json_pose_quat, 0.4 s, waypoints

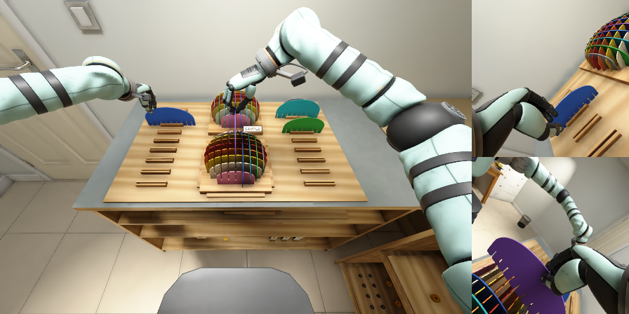R 517 0 1092, -3 17 -98, -16 97 17, 0, tips 16 37 101, 19 47 103, 5 45 103. L 640 292 1010, 12 0 -99, -99 0 -12, 11, tips 12 -28 104, 18 -51 105, 4 -51 105. Base. Head 0 45. Camera 136 2 1370, 62 0 -78, 0 -100 0
{"right": {"position": [0.517, 0.000, 1.092], "rotation": [0.009, 0.080, -0.993, -0.086], "gripper": 0.000, "thumb": [0.016, 0.037, 0.101], "index": [0.019, 0.047, 0.103], "middle": [0.005, 0.045, 0.103]}, "left": {"position": [0.640, 0.292, 1.010], "rotation": [0.043, -0.706, 0.706, -0.041], "gripper": 0.011, "thumb": [0.012, -0.028, 0.104], "index": [0.018, -0.051, 0.105], "middle": [0.004, -0.051, 0.105]}, "base": [0.000, 0.000, 0.000], "head": [0.001, 0.777]}

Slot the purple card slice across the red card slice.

{"right": {"position": [0.518, 0.000, 1.044], "rotation": [0.001, 0.084, -0.992, -0.094], "thumb": [0.016, 0.051, 0.094], "index": [0.018, 0.038, 0.100], "middle": [0.004, 0.039, 0.100]}, "head": [-0.001, 0.776]}
